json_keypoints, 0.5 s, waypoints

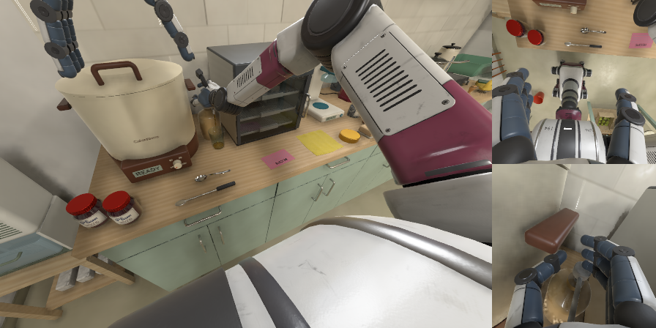R 832 -152 209, 96 19 -20, 25 -89 38, 22, tips 0 -20 145, 23 19 147, 0 19 146, -23 19 147. L 460 -5 418, 0 0 -100, 0 -100 0, 126, tips 0 76 145, 23 -74 147, 0 -74 147, -23 -74 147. Camera 140 -35 468, 65 -30 -70, -42 -91 0
{"right": {"points": [716.6, -174.6, 232.4, 826.9, -133.5, 201.0, 837.3, -170.7, 216.7], "thumb": [0.0, -20.3, 144.6], "index": [23.0, 18.9, 146.5], "middle": [0.0, 19.1, 146.5], "ring": [-23.0, 18.8, 146.9]}, "left": {"points": [459.4, -5.2, 537.9, 459.7, -78.3, 417.9, 459.6, 67.8, 417.9], "thumb": [0.0, 75.7, 144.9], "index": [23.0, -74.1, 146.5], "middle": [0.0, -74.1, 146.5], "ring": [-23.0, -74.1, 146.5]}}

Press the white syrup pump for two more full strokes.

{"right": {"points": [717.4, -174.8, 205.4, 827.4, -133.3, 173.5, 838.1, -171.2, 189.3], "thumb": [0.0, -20.1, 144.5], "index": [23.0, 19.4, 146.7], "middle": [0.0, 19.3, 147.0], "ring": [-23.0, 18.9, 146.5]}, "left": {"points": [460.2, -5.3, 537.0, 460.3, -78.4, 417.1, 460.3, 67.7, 417.0]}}
